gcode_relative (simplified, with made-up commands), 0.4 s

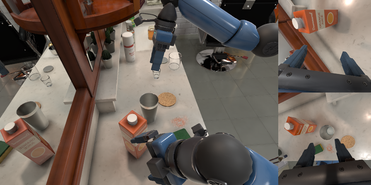R 684 -107 1164, 13 31 -94, 39 -89 -24, 56. L 606 205 1100, 62 -10 -78, -65 50 -57, 94. Camera 536 352 1526, 30 -61 -73, -92 -38 -6

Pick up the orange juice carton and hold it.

T1 G91 G1 X1.6 Y48.1 Z9.9 A6.2 B-4.2 C3.3 S56.0
T2 G91 G1 X-13.7 Y-33.6 Z-32.0 A23.8 B-6.0 C-31.5 S94.0
